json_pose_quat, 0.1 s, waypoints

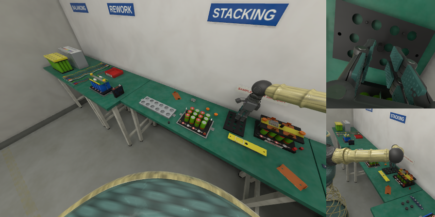R 717 -436 76, 0 0 -100, 91 -42 0, 30. Camera 131 12 645, 70 12 -70, 17 -99 0
{"arm": {"position": [0.717, -0.436, 0.076], "rotation": [0.002, -0.843, -0.538, 0.001], "gripper": 0.030}}

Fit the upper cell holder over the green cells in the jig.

{"arm": {"position": [0.717, -0.437, 0.070], "rotation": [-0.002, -0.842, -0.539, 0.001]}}
